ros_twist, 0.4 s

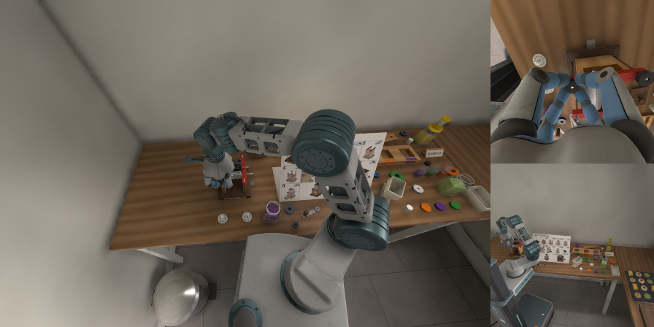R 333 329 157, 0 0 -100, 79 -61 0, 17, tips 0 -18 157, 19 0 157, 0 18 157, -18 0 157. Base. Head 10 55. Camera 11 176 767, 56 10 -82, 17 -98 0

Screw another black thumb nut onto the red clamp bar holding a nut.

twist: {linear: {x: 0.000, y: 0.000, z: 0.000}, angular: {x: 0.02, y: 0.01, z: -0.60}}
gripper: {position: 0.003}
thumb: {thumb_x: 0.000, thumb_y: 0.000, thumb_z: 0.000}
index: {index_x: 0.000, index_y: 0.000, index_z: 0.000}
middle: {middle_x: 0.000, middle_y: 0.000, middle_z: 0.000}
ring: {ring_x: 0.000, ring_y: 0.000, ring_z: 0.000}
cmd_vel: {linear: {x: 0.000, y: 0.000}, angular: {z: 0.000}}
head: {pan: 0.00, tilt: 0.00}
